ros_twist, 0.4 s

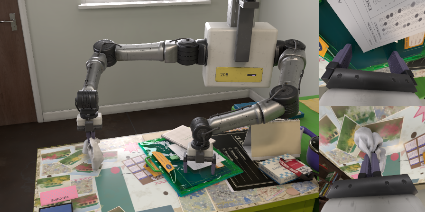R 368 -625 865, 0 0 -100, -18 98 0, 4. L 452 -188 789, 0 1 -100, 7 100 1, 94. Base. Camera 1556 -291 1549, -91 -4 -41, -5 100 0

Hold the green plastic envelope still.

right_twist: {linear: {x: 0.003, y: 0.000, z: -0.140}, angular: {x: 0.00, y: 0.00, z: 0.02}}
right_gripper: {position: 0.004}
left_twist: {linear: {x: 0.000, y: 0.000, z: 0.000}, angular: {x: 0.00, y: 0.00, z: 0.00}}
left_gripper: {position: 0.094}
cmd_vel: {linear: {x: 0.000, y: 0.000}, angular: {z: 0.000}}
